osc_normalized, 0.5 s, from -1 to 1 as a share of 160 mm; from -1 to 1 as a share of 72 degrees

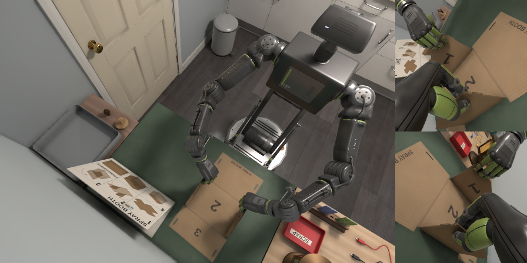R 638 -98 134, 28 1 -96, -1 100 1, 0, tips 16 33 123, 22 46 124, 4 47 125, -12 47 121, -28 49 109. L 632 119 134, 28 -1 -96, -1 100 -2, 0, tips 16 -33 123, 24 -45 124, 5 -47 124, -12 -47 121, -28 -49 109. Base. Camera 860 -14 1177, -33 -23 -91, -62 79 3

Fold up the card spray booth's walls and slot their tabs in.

[-0.298, -0.001, -0.012, 0.003, -0.271, 0.000, 1.00, 0.000, 0.000, 0.000, 0.000, 0.000, 0.000, 0.000, 0.000, 0.000, 0.000, 0.000, 0.000, 0.000, 0.000, 0.000, -0.299, 0.009, -0.013, 0.006, -0.270, 0.008, 1.00, 0.000, 0.000, 0.000, 0.000, 0.000, 0.000, 0.000, 0.000, 0.000, 0.000, 0.000, 0.000, 0.000, 0.000, 0.000, 0.000, 0.000, 0.000]
